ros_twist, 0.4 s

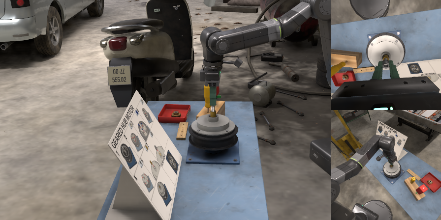R 596 -95 206, 1 0 -100, 43 90 0, 18. Base. Camera 1152 1338 806, -24 -89 -38, -96 27 -4

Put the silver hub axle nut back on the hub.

twist: {linear: {x: 0.000, y: -0.001, z: -0.020}, angular: {x: 0.00, y: 0.00, z: 0.00}}
gripper: {position: 0.000}
cmd_vel: {linear: {x: 0.000, y: 0.000}, angular: {z: 0.000}}
